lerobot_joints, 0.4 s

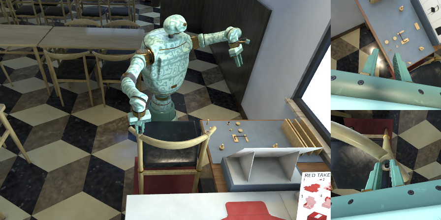R joints 97 54 -67 41 121 -134 -125, 536 -575 1079, 0 0 -100, -35 -94 0, 19. L joints 121 48 -83 108 127 -125 -63, 518 246 1225, 49 13 -86, 27 -96 1, 32. Torso joints 329. Base. Camera 1290 -1044 1976, -58 49 -65, 62 79 5
{"right_j1.pos": 97.4, "right_j2.pos": 53.6, "right_j3.pos": -66.5, "right_j4.pos": 41.2, "right_j5.pos": 121.5, "right_j6.pos": -133.6, "right_j7.pos": -124.9, "right_grip.pos": 17, "left_j1.pos": 121.2, "left_j2.pos": 47.6, "left_j3.pos": -83.1, "left_j4.pos": 107.6, "left_j5.pos": 126.9, "left_j6.pos": -124.6, "left_j7.pos": -63.4, "left_grip.pos": 29, "t1.pos": 328.5, "forward.pos": 0.0, "left.pos": 0.0, "turn_left.pos": 0.0}

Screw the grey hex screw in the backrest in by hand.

{"right_j1.pos": 98.8, "right_j2.pos": 54.4, "right_j3.pos": -70.2, "right_j4.pos": 42.3, "right_j5.pos": 122.9, "right_j6.pos": -131.8, "right_j7.pos": -91.5, "right_grip.pos": 0, "left_j1.pos": 121.1, "left_j2.pos": 47.6, "left_j3.pos": -83.0, "left_j4.pos": 107.5, "left_j5.pos": 126.8, "left_j6.pos": -124.5, "left_j7.pos": -63.6, "left_grip.pos": 29, "t1.pos": 328.6, "forward.pos": -0.1, "left.pos": -0.2, "turn_left.pos": 0.0}
